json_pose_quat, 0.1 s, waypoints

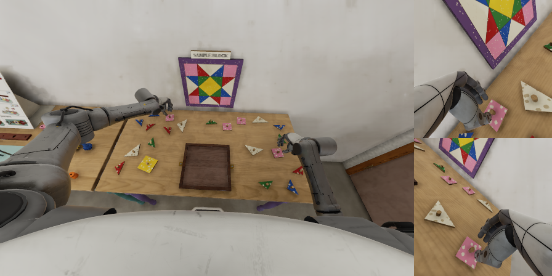R 518 -414 866, 0 0 -100, 99 16 0, 26, tips 15 30 134, 26 72 135, 6 72 135, -11 44 71. L 769 290 867, 0 0 -100, -94 34 0, 27, tips 15 -29 134, 26 -72 135, 6 -72 135, -11 -43 71. Base. Head 2 57. Camera 125 2 1557, 54 2 -84, 4 -100 0
{"right": {"position": [0.518, -0.414, 0.866], "rotation": [0.000, 0.646, 0.763, 0.002], "gripper": 0.026, "thumb": [0.015, 0.030, 0.134], "index": [0.026, 0.072, 0.135], "middle": [0.006, 0.072, 0.135], "ring": [-0.011, 0.044, 0.071]}, "left": {"position": [0.769, 0.290, 0.867], "rotation": [0.001, 0.573, -0.820, 0.000], "gripper": 0.027, "thumb": [0.015, -0.029, 0.134], "index": [0.026, -0.072, 0.135], "middle": [0.006, -0.072, 0.135], "ring": [-0.011, -0.043, 0.071]}, "base": [0.000, 0.000, 0.000], "head": [0.036, 0.996]}

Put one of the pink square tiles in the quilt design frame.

{"right": {"position": [0.519, -0.414, 0.865], "gripper": 0.027, "index": [0.026, 0.072, 0.136]}, "left": {"position": [0.771, 0.291, 0.851], "rotation": [0.001, 0.578, -0.816, 0.000], "gripper": 0.026, "thumb": [0.015, -0.030, 0.134], "middle": [0.006, -0.071, 0.135], "ring": [-0.011, -0.043, 0.070]}, "base": [0.000, 0.000, -0.001], "head": [0.034, 0.995]}
